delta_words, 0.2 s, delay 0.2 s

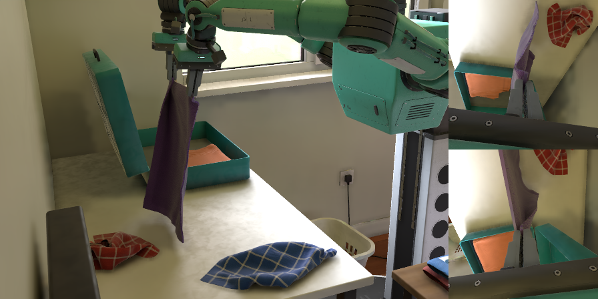R -162 267 1427, -11 99 -4, -94 -11 -33, 2. L -92 270 1236, -22 93 30, -92 -10 -37, 3. Base. Camera 1460, -1 33 94, 100 4 0

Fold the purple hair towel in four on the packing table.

R right 19 down 36 away 7 tipleft 2 close 2 L right 19 down 36 away 6 tipleft 2 open 3
